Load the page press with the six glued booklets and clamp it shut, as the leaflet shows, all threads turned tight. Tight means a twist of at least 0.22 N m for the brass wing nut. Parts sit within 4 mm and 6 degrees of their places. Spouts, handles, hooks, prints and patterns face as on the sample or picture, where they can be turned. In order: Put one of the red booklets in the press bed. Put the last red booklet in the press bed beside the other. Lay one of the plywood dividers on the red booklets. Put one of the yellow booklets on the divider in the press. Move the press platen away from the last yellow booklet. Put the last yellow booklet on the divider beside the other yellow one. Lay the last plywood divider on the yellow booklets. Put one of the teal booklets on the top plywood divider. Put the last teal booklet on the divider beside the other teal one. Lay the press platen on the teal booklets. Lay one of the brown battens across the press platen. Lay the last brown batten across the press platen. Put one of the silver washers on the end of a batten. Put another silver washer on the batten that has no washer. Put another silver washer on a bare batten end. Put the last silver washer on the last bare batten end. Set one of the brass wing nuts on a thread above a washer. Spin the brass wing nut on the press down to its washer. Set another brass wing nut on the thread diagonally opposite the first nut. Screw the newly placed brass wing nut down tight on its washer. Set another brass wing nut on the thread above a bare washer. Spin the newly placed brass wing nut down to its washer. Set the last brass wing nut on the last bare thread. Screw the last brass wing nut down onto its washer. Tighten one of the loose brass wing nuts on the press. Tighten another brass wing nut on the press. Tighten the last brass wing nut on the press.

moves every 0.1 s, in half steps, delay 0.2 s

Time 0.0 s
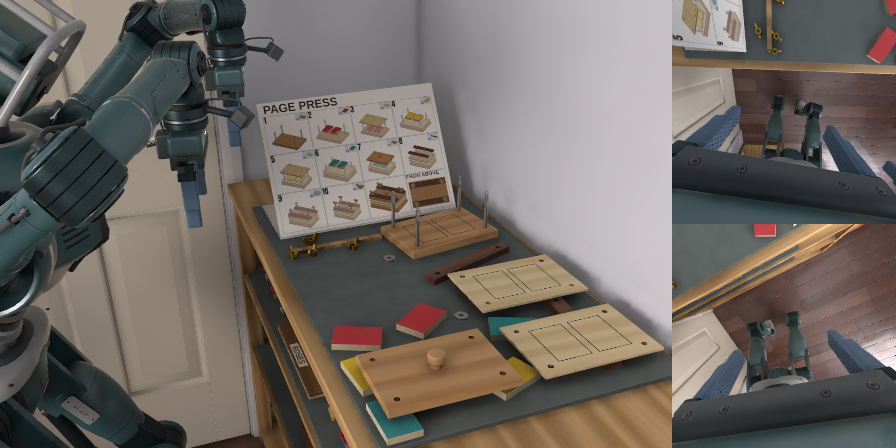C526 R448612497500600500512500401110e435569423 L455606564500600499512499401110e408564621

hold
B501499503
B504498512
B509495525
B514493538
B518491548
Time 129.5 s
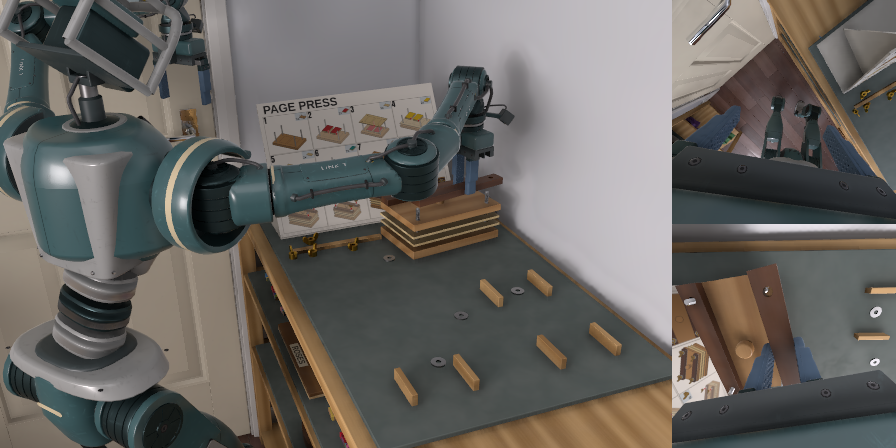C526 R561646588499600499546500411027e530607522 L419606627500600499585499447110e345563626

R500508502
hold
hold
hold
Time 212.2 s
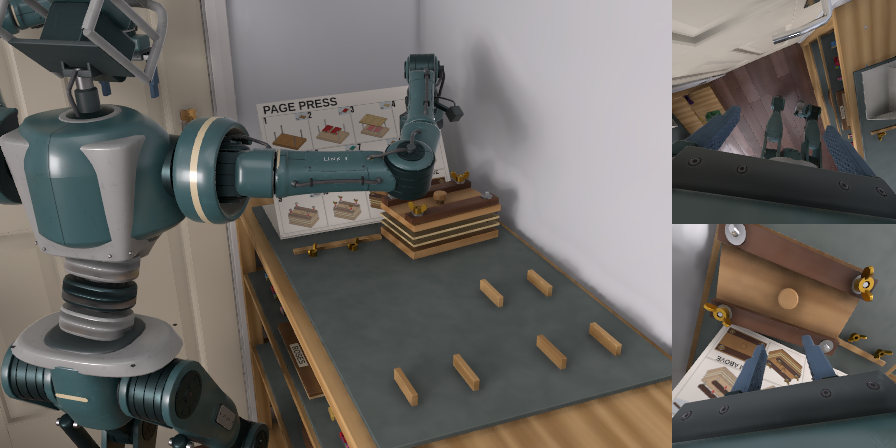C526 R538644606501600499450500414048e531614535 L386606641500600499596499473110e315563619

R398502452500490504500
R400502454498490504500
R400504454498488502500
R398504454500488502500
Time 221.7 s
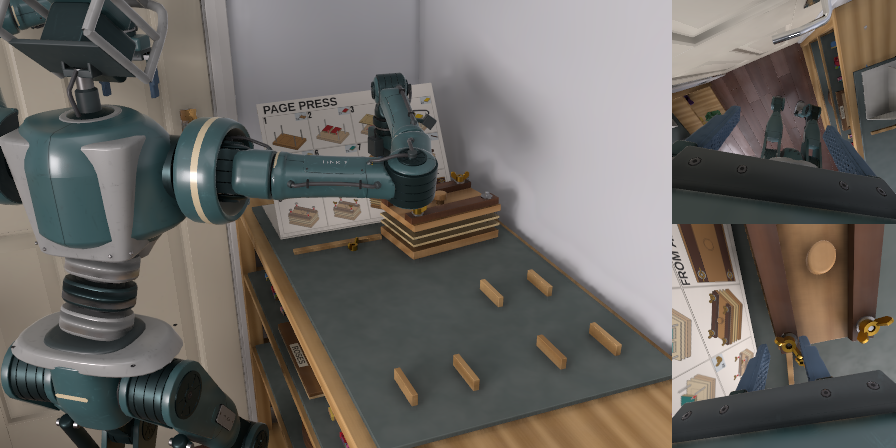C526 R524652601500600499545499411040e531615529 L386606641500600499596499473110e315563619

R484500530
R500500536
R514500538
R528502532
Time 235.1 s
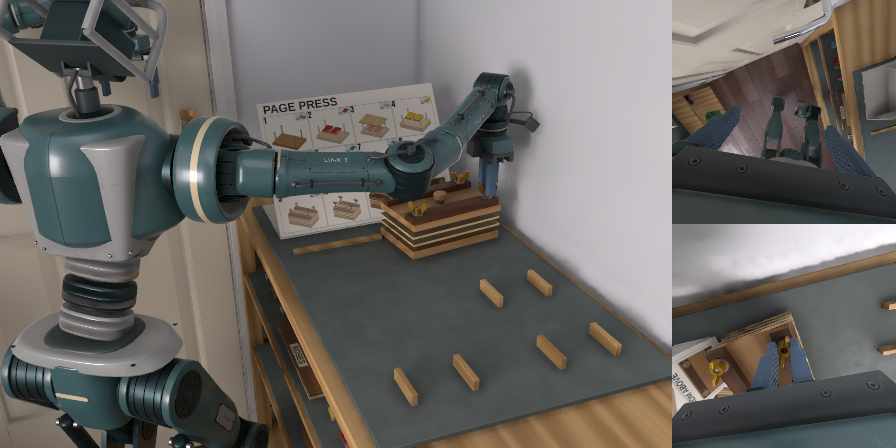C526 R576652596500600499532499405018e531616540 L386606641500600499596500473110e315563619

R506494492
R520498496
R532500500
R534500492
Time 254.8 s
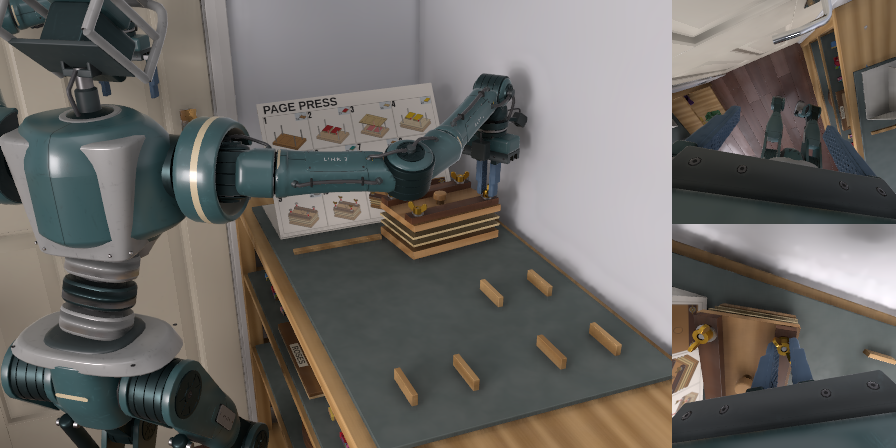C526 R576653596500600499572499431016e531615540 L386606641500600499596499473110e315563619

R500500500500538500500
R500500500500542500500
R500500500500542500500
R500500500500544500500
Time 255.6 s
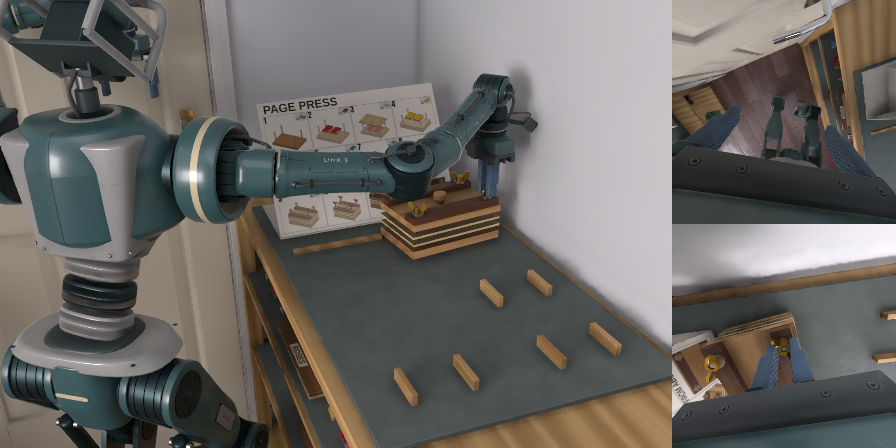C526 R576653596500600499549499413016e531616540 L386606641500600499596499473110e315563619

hold
R500500500500512500500
R500500500500522500500
R500500500500516500500
hold
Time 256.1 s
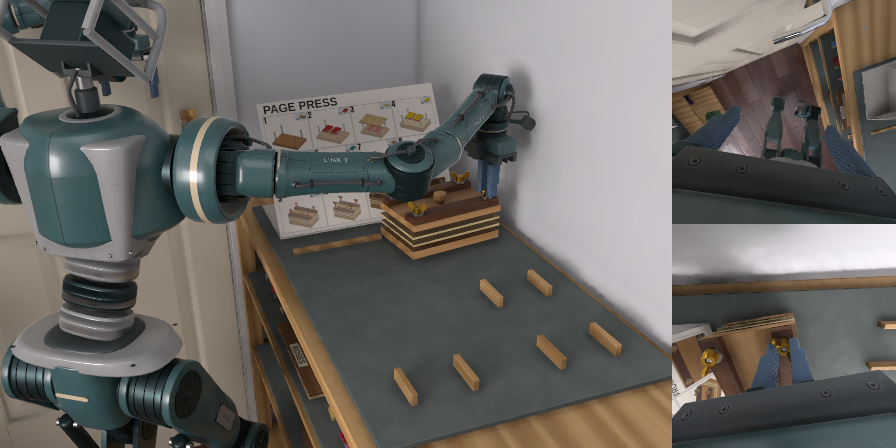C526 R576653596500600499545499411016e531616540 L386606641500600499596499473110e315563619

hold
R500500500500504500514
hold
hold
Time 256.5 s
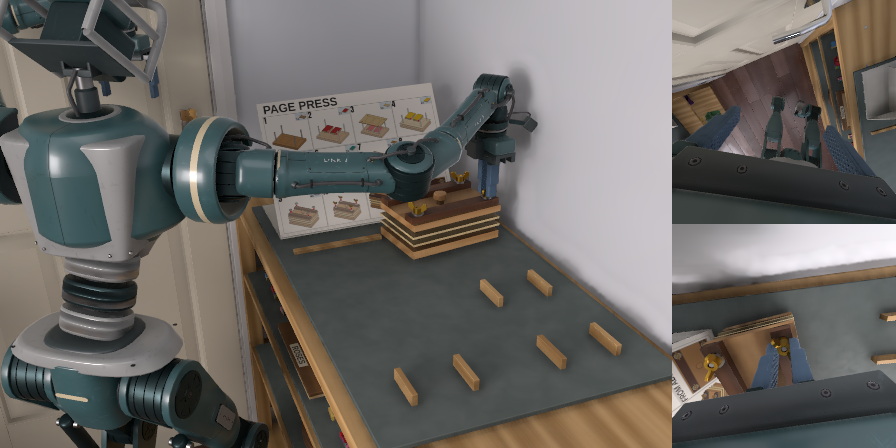C526 R576653596500600499541499409020e531616540 L386606641500600499596499473110e315563619

hold
hold
hold
R500484500
R498470500500496500512
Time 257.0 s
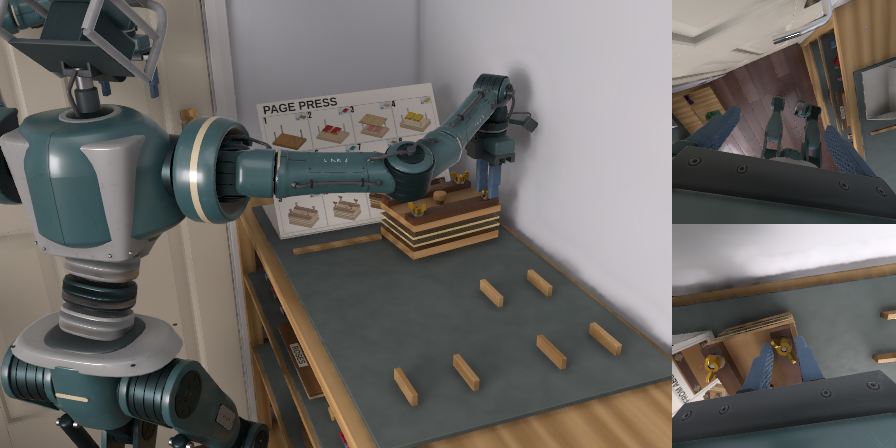C526 R576653596500600499540499408030e531616540 L386606641500600499596499473110e315563619

R490468496500478500500
R482472490500460500500
R476478486500454500500
R472484486500456500500
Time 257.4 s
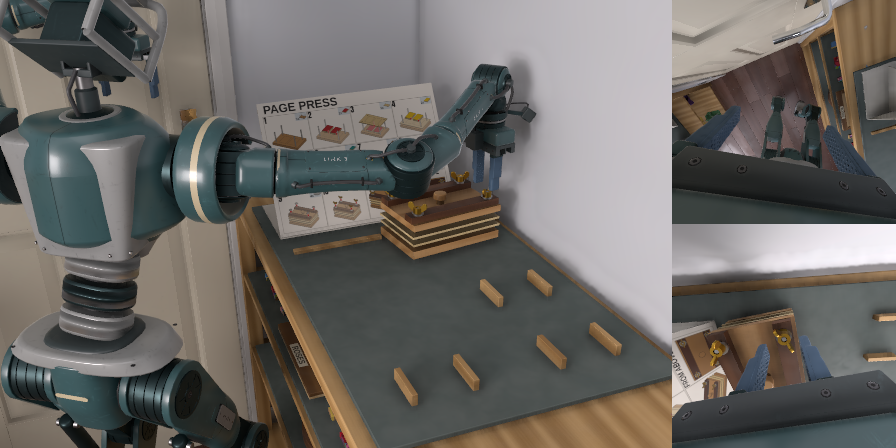C526 R574646595500600499554499416042e531615539 L386606641500600499596499473110e315563619

R468490484500460500500
R462496482500464502500
R460500482500466502500
R460500484500466500500
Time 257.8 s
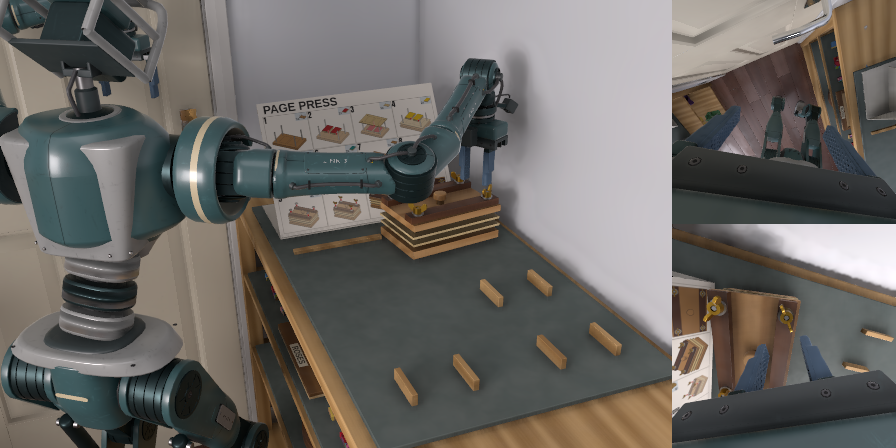C526 R567644592500600499577499436042e531614531 L386606641500600499596499473110e315563619

R460500482500466500500
R462500482500466500500
R462500482500466500500
R462500482500466502500
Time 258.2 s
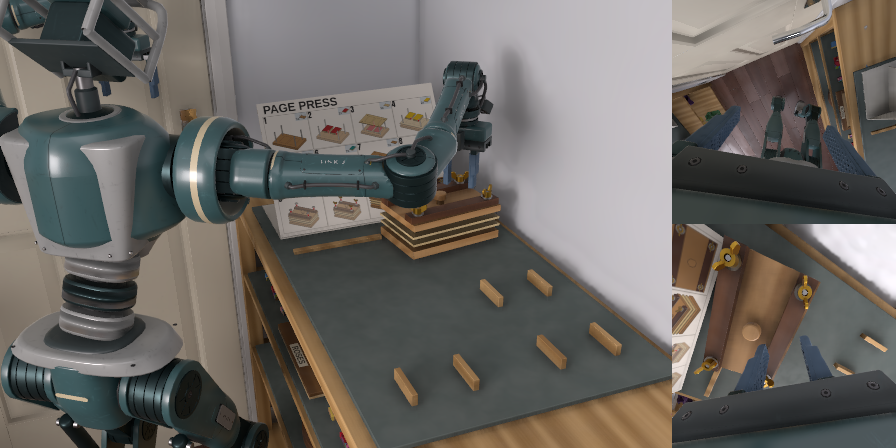C526 R558644588501600499592499461042e530611522 L386606641500600499596499473110e315563619

R462500482500466502500
R462498482500468500500
R460498482500466500500
R462500482500464502500
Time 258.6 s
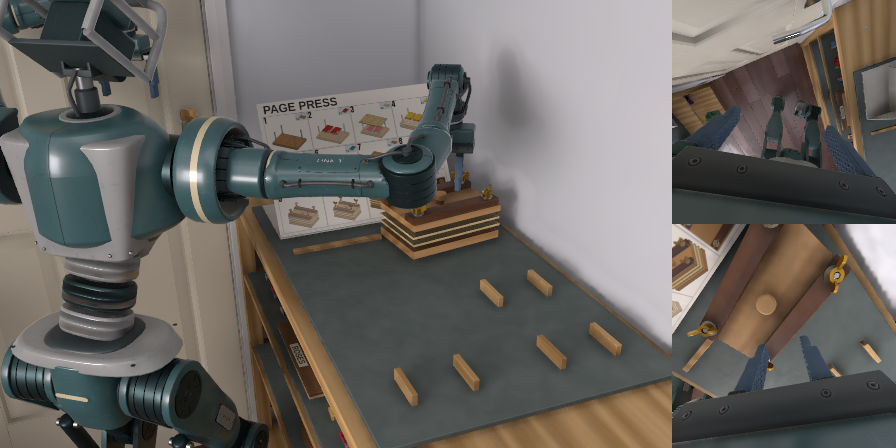C526 R550644584500600499598500483042e529608515 L386606641500600499596500473110e315563619

R466500484500464502500
R468500486500460500500
R472500488500454500500
R478500490500450500500
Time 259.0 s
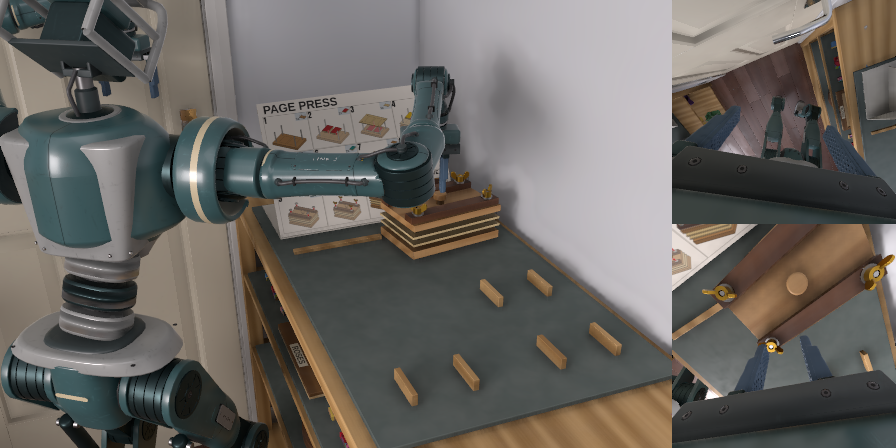C526 R542644580500600499599500516042e527605509 L386606641500600499596499473110e315563619

R484500492500446500500
R488500494500446500500e498504492
R494500498500464500500
hold
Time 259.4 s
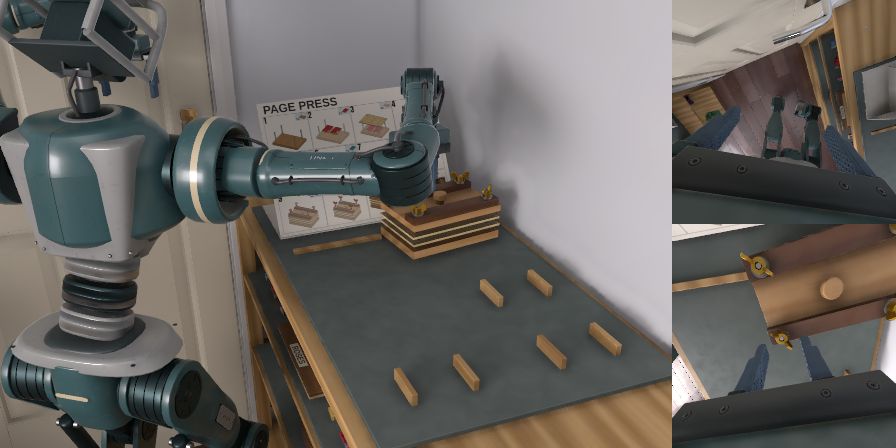C526 R538644578500600499586500552042e526604506 L386606641500600499596499473110e315563619

hold
hold
R500510500
R500522498
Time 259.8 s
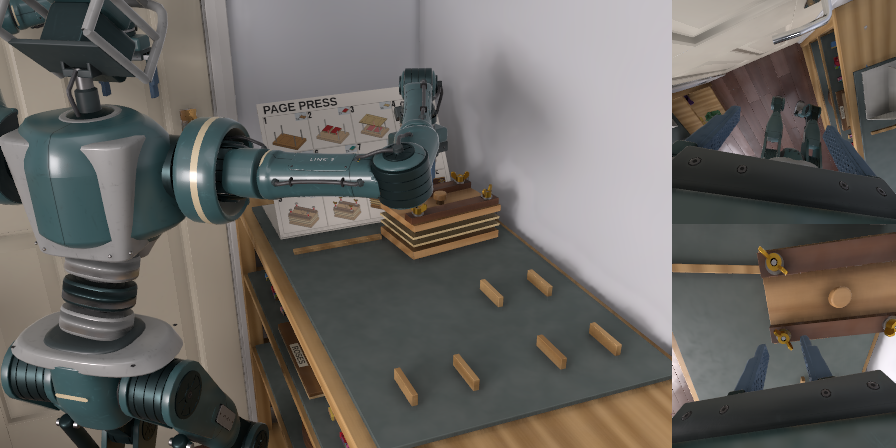C526 R538644578500600499584501554042e526604506 L386606641500600499596499473110e315563619

R502532498
R502536498498500500500
R500530498
R500520500
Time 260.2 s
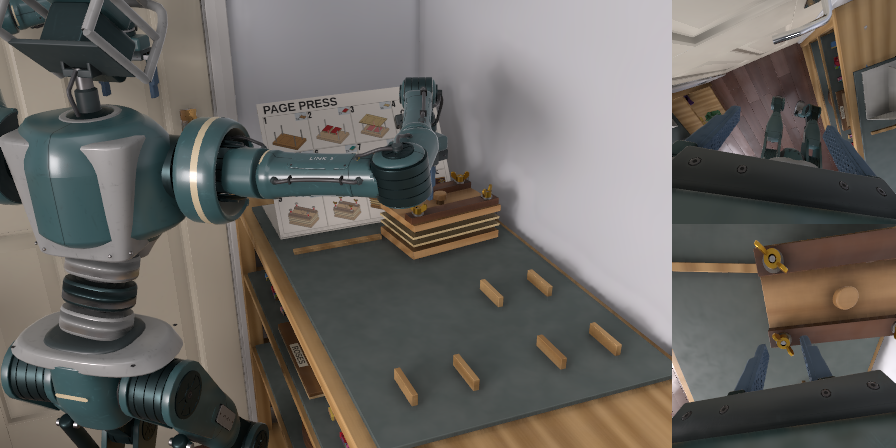C526 R538651578500600498584501554042e526604505 L386606641500600499596499473110e315563618

R500510500
hold
hold
R500500500500500500460
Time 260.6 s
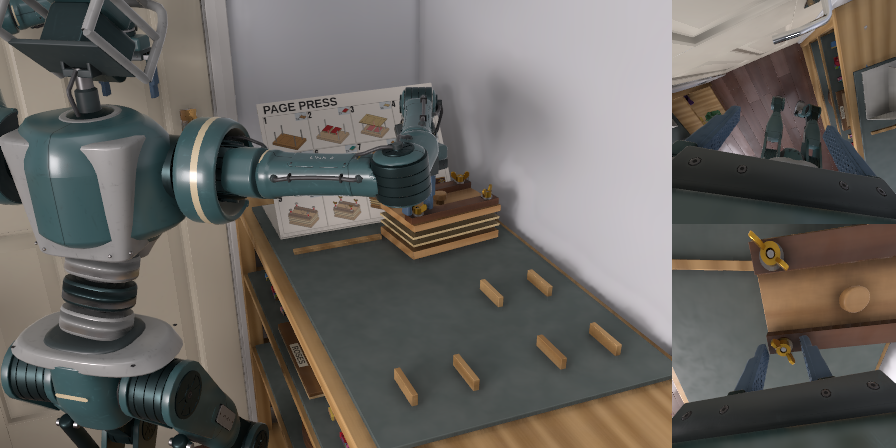C526 R538653578500600498584501554042e526604505 L386606641500600499596499473110e315563618

R500500500500500500460
R500500500500500500461
hold
hold
hold
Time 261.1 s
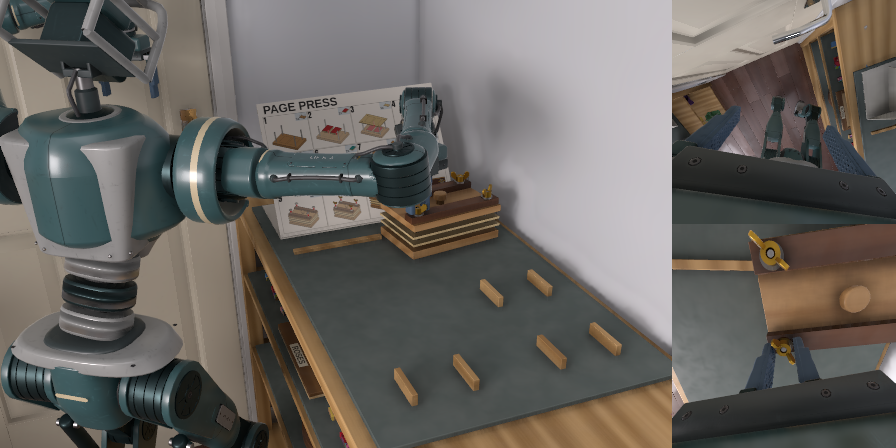C526 R538653578500600498584501554017e526604505 L386606641500600499596499473110e315563619

hold
hold
R502500500500538500500
R502500500500578500500
R502500500500592500500
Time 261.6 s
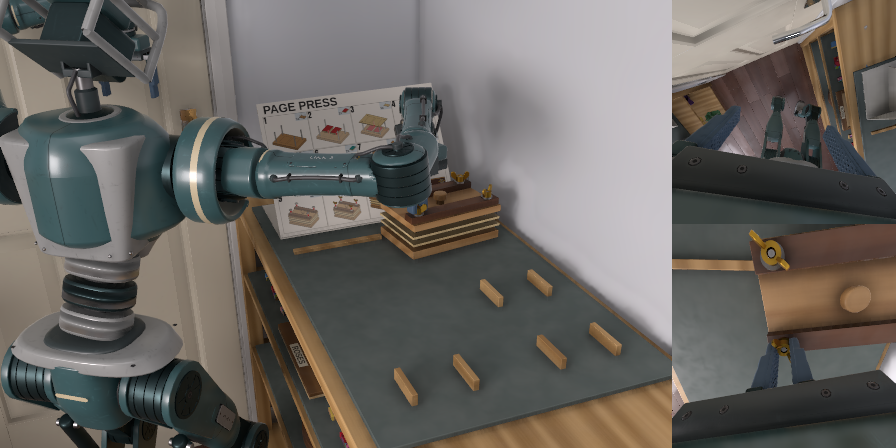C526 R538653578500600498593501537016e526604505 L386606641500600499596499473110e315563619

R502500500500592500500
R500500500500594500500
R500500500500594498500
R500500500500592498500
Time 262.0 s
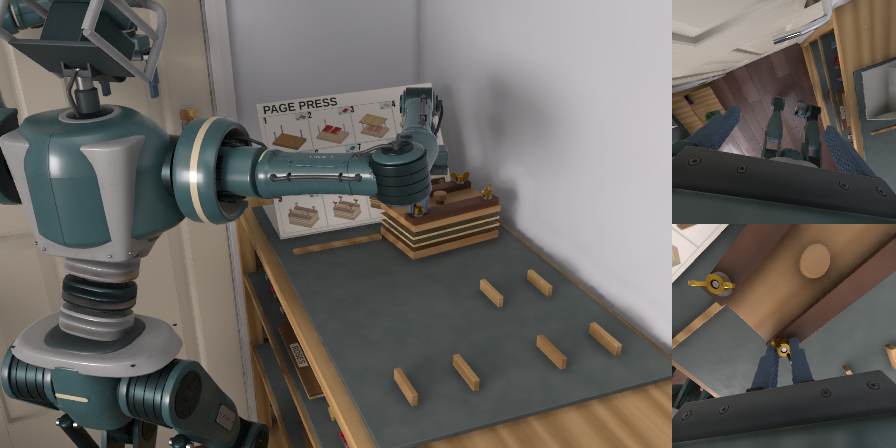C526 R538653578499600498595500468016e525603505 L386606641500600499596499473110e315563619

R500500500500588500500
R500500500500572500500
R500498500500552500500
R500498500500544500500
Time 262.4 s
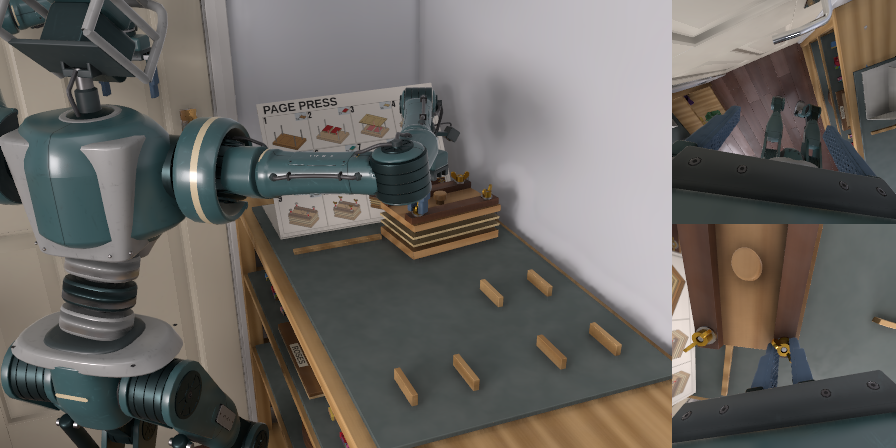C526 R538653578500600498565499424016e525602505 L386606641500600499596499473110e315563619

R500498500500542500500e502508502
R500498500500540500500
R500498502500540500500
R500498502500542500500
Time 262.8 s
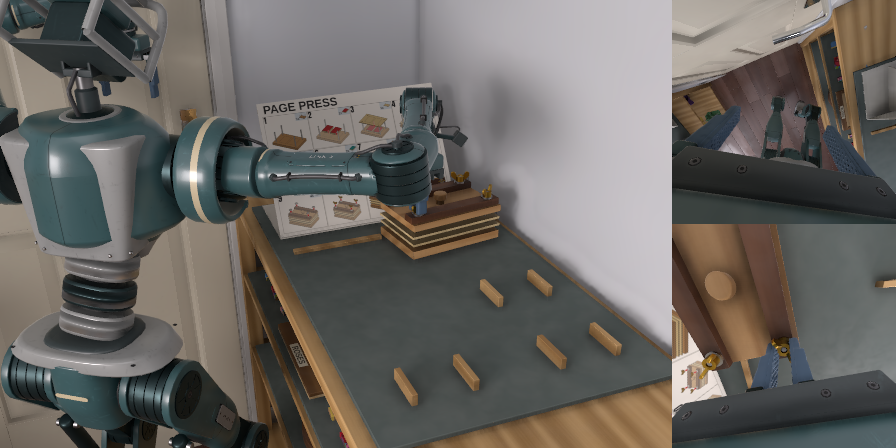C526 R538653578500600498535499406016e525603505 L386606641500600499596500473110e315563619

R500498500500542500500
R500498500500540500500
R500498502500540500500
R500498502500542500500
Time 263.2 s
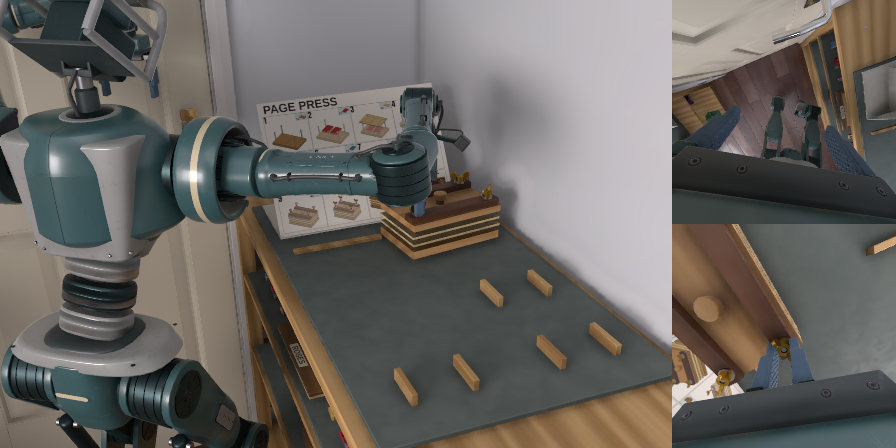C526 R538653578499600498504498400016e525603505 L386606641500600499596500473110e315563619

R500500502500542500500
R500500502500540500500
R500498502500540500500
R500498502500542500500
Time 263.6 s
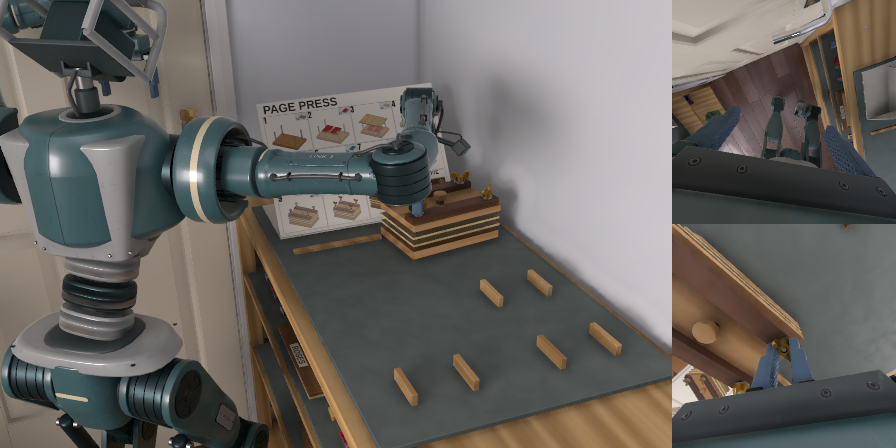C526 R538653578499600498473498404016e525603505 L386606641500600499596499473110e315563619

R500498502500542498500
R500498502500540498500
R500500502500540500500
R500500502502542500500
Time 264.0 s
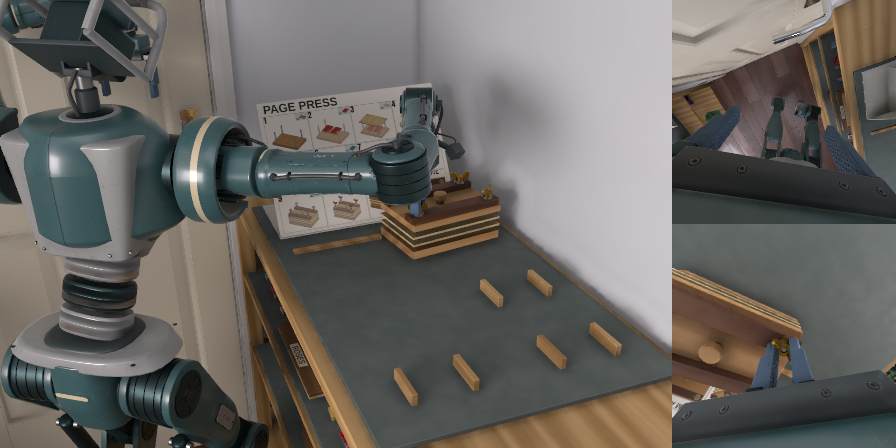C526 R538653578500600498445498416016e525603505 L386606641500600499596499473110e315563619

R500500502502542500500
R500498502500540500500
R500498502500540500500
R500500502500542500500
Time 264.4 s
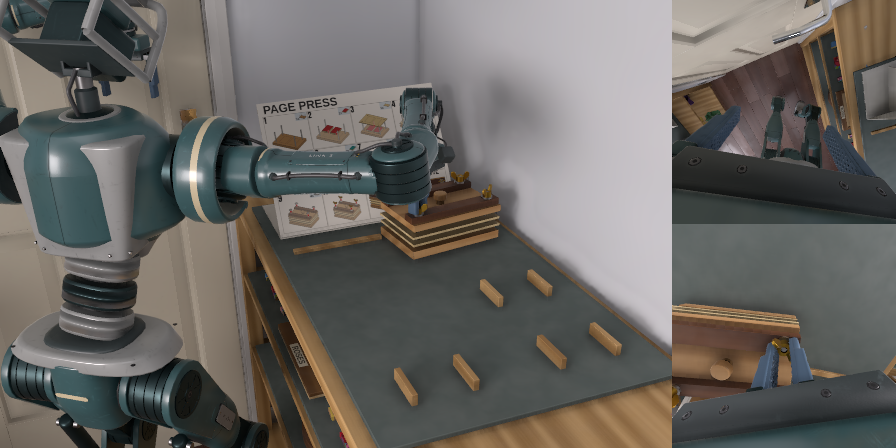C526 R538653578500600498423498436016e525602505 L386606641500600499596500473110e315563619

R500500500500500500500
hold
hold
hold
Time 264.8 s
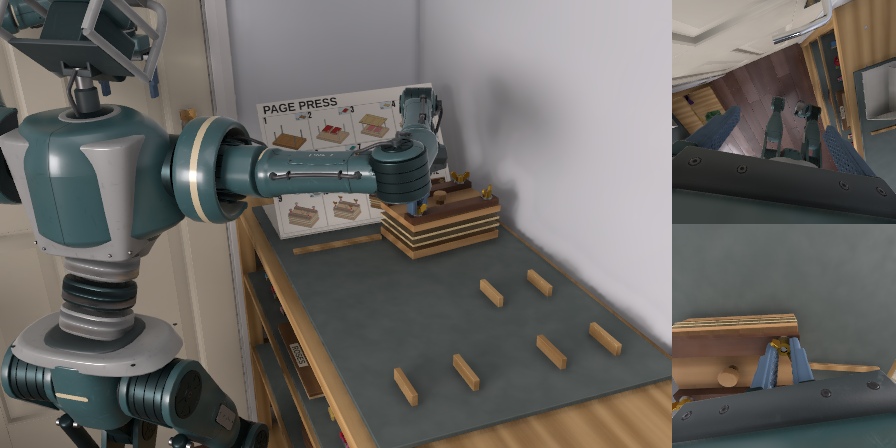C526 R538653578499600498421498439017e525602505 L386606641500600499596499473110e315563619

hold
R500500498500502500500
R500500498500510500500
R502500498500520500500
R502500498500516500500
hold
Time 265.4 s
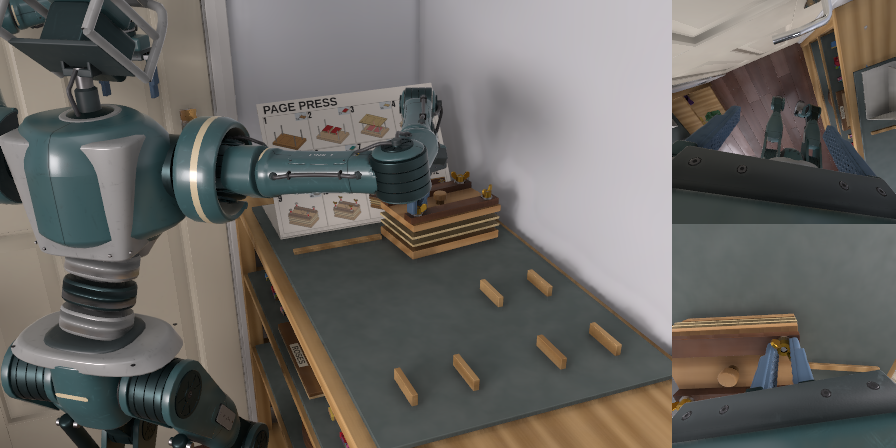C526 R538653578499600499417499444017e525602505 L386606641500600499596499473110e315563619

hold
R502500498498508500513
hold
hold
hold
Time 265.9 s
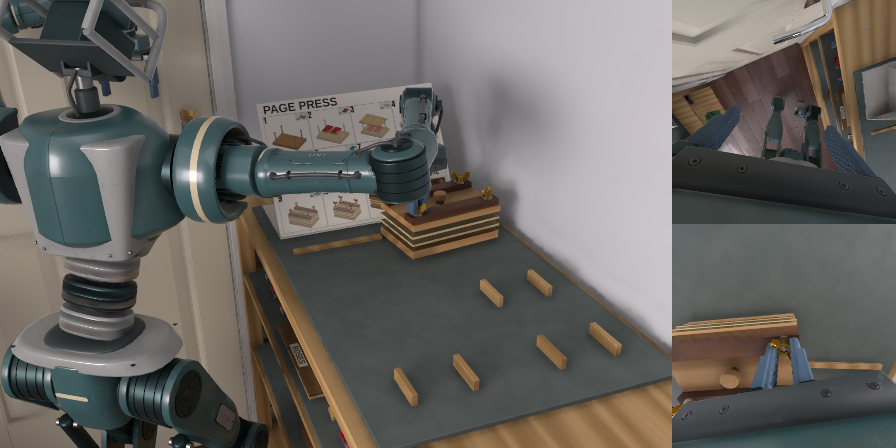C526 R539653578499600498416498446027e525602505 L386606641500600499596499473110e315563619

hold
hold
R498484502
R496470502502494500512
